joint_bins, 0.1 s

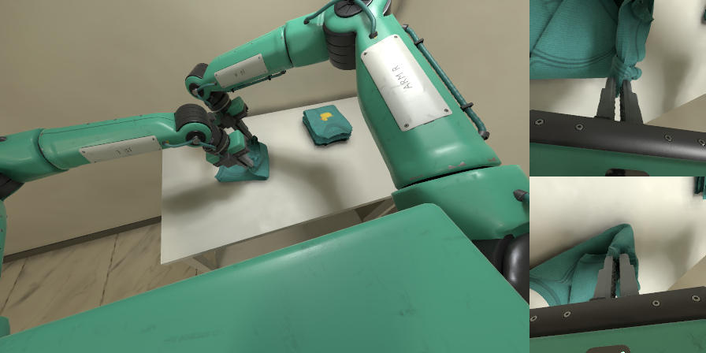R joints 106 8 -122 78 -68 97 75, 598 -99 84, -23 -47 -85, -18 -84 51, 6. L joints 85 25 -92 113 -97 56 -101, 481 -73 82, 3 -52 -85, -17 -84 51, 7. Torso joints 531. Camera 125 -21 530, 54 -16 -82, -29 -96 0

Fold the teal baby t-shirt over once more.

126 124 127 124 128 130 128 16 125 131 129 128 130 125 123 14 128
